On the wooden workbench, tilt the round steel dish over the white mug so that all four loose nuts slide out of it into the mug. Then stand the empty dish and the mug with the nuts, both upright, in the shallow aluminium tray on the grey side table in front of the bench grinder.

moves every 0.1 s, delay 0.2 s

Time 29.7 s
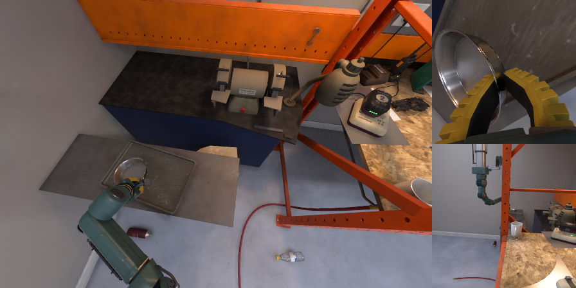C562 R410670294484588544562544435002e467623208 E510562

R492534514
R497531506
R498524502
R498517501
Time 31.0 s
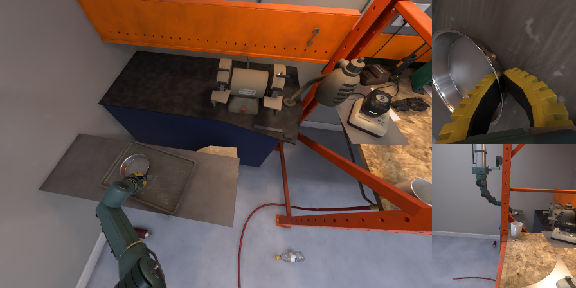C562 R404689303486587547559546434000e455618219 E510562

R501498498
R501492497
R502484493
R504474489
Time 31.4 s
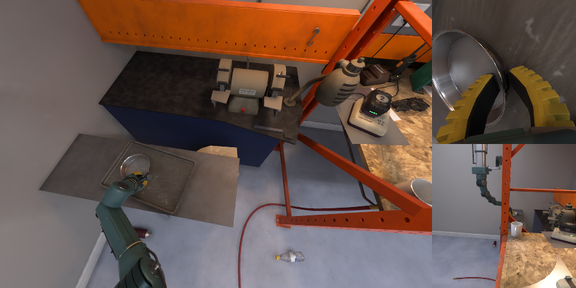C562 R404689303486587548559546434017e455618219 E510562

R510469482499499500517
R518469475497497500500
R526471467496496500500
R531470462495495501500
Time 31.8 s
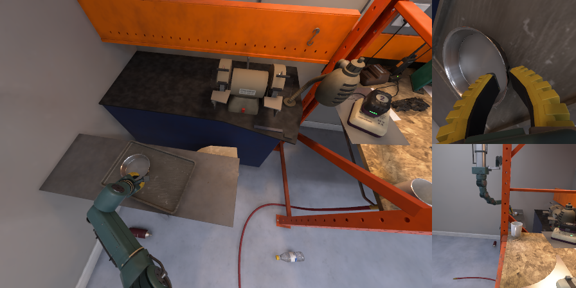C562 R406678298486587547560546434017e461621213 E510562

R534469459494494501500
R534468459494493501500
R534469459494493501500
R534469459494494501500
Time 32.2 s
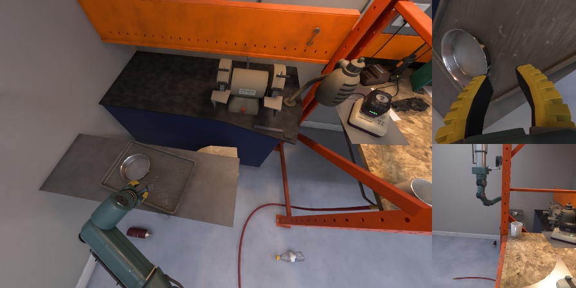C562 R418665283481589541564543436035e475625201 E510562

R534469459494494500500
R534469459494494500500
R531471462494494501500
R527475467495495501500
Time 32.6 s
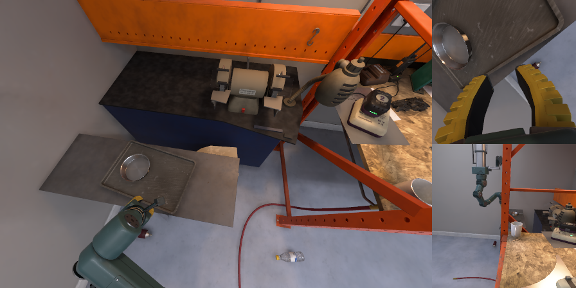C562 R435649262475592531570539440035e491624187 E510562

R520482476496496500500
R513489484
R507494492498499500500
R503498497
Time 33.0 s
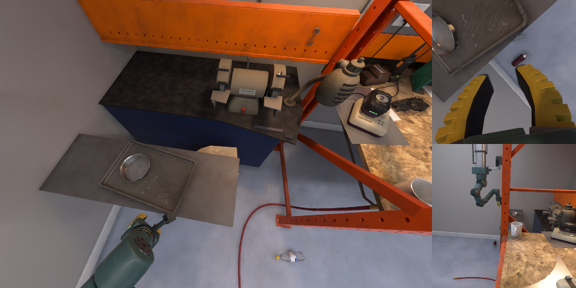C562 R445639250472593524573537443035e498622181 E510562

hold
hold
B500499500
B500496500
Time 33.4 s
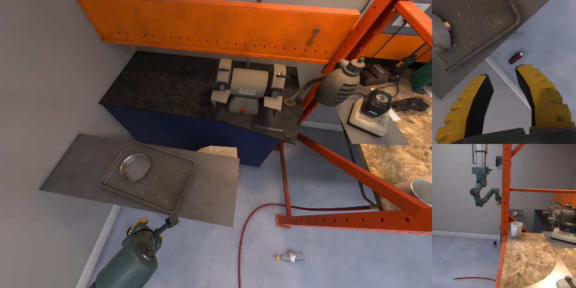C562 R446638248472593523573536443035e498621181 E510562

B500491500
B500486500
B500481500
B500477500
